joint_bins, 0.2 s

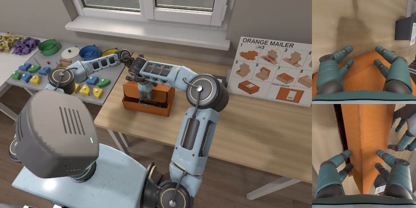R joints 122 12 -118 93 -75 65 -108, 515 -10 142, 30 0 -95, 95 2 30, 55, tips 18 -36 131, 19 36 131, -19 36 131, -19 -35 131. L joints 96 16 -115 52 -41 49 -76, 654 28 78, 20 -57 -80, -13 -82 55, 49, tips 19 33 131, 19 -33 131, -19 -34 132, -19 33 131. Torso joints 613. Base. Camera -9 -245 821, 54 22 -81, 28 -96 -7

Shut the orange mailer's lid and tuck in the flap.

135 124 116 153 95 110 169 121 128 128 128 128 128 128 128 128 128 128 128 128 128 128 128 128 128 128 128 112 128 128 128 128 128 128 128 128 128 128 128 128 128 128 128 128
